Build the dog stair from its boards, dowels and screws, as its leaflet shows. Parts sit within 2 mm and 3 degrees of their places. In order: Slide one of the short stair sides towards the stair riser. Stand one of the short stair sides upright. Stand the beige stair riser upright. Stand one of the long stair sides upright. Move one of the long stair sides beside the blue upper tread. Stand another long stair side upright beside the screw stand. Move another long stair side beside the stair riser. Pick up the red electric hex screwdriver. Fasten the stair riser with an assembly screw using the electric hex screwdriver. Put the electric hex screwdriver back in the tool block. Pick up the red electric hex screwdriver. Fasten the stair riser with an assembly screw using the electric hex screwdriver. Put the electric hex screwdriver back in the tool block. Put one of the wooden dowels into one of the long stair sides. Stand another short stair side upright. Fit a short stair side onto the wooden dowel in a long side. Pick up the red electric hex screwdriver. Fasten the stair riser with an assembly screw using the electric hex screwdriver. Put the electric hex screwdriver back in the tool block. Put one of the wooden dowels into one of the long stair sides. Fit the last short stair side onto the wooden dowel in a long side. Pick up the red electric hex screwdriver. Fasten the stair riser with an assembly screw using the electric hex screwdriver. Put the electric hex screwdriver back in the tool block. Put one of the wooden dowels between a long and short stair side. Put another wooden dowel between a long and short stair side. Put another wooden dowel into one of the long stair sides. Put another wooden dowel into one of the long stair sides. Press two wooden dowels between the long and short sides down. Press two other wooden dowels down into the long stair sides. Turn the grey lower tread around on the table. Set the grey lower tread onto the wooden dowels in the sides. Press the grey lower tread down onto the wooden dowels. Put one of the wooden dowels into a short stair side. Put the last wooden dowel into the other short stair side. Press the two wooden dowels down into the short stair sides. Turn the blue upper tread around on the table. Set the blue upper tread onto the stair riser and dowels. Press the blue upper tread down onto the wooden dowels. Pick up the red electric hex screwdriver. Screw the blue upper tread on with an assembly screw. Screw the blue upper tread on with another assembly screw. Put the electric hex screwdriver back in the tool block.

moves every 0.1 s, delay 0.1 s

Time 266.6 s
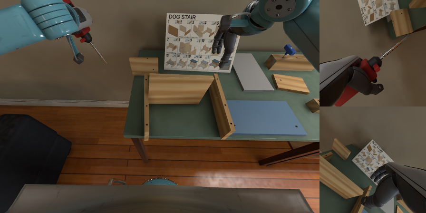C556 R554563343500600500501500600058t515510624i521583625m504583625e611550290 L430552367425547547449505414000t520476625i520460607m506469587e392537287

R520486494 L494469511509510513500
R518488495499500499500 L494469510510510513500
R515490496 L493468509510510513500
R513491497 L493471509509509512500
R512492496 L494474508508508511500
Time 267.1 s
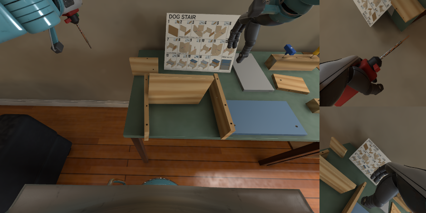C556 R563557341500600499501501600058t515510624i521583625m504583625e617546285 L426535373427519566434504425000t520476625i520460607m506469587e388534282

R509494497 L497482506505506508500
Le498495497
L500498501
hold
hold
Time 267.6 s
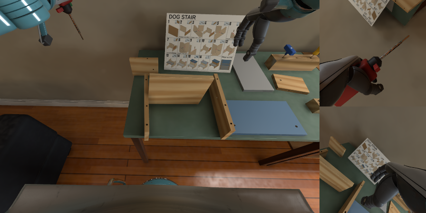C556 R566555340500600499501501600058t515510624i521583625m504583625e619545284 L425529375431508572428502430000t520476625i520460607m506469587e386532279

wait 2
B500499500
B502495498
B504490497
B505484495
B507479494
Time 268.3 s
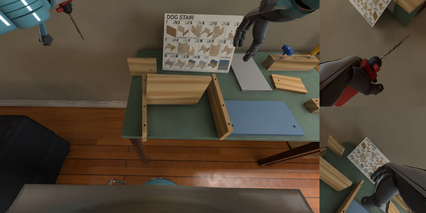C556 R566555340501600499501501600058t515510624i521583625m504583625e619545284 L425529375431508572428502430000t520476625i520460607m506469587e385532279

B509474492
B510469491
B512465489
B513461488
B515456486
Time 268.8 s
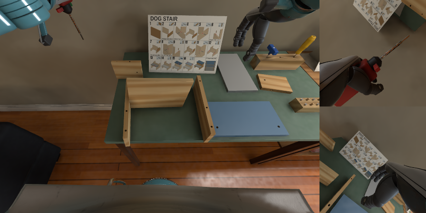C556 R566555340501600499501501600058t515510624i521583625m504583625e617545284 L425529375431508572428502430000t520476625i520460607m506469587e384532278

B516452485
B517449484
B518446483
L500499499 B519442482
R501500500 B520439482
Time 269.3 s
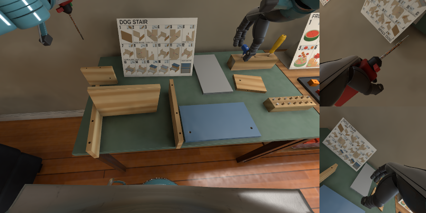C556 R566555340501600499501501600058t515510624i521583625m504583625e620545284 L425529375431508572428502430000t520476625i520460607m506469587e386532279

B521437481
B521435480
B521433479
B522431479
B523430478
